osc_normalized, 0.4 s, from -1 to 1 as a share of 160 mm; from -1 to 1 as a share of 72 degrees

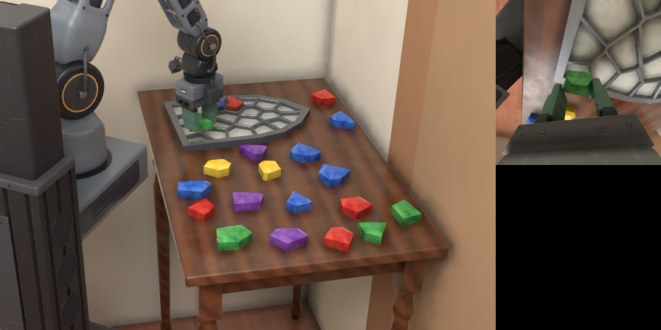R 349 -144 843, 1 0 -100, 93 -36 1, 45. Base. Camera -1126 -833 1680, 81 31 -50, 38 -93 3

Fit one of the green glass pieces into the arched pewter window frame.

[-0.024, 0.003, -0.023, 0.000, 0.000, 0.000, 0.22, 0.000, 0.000, 0.000]
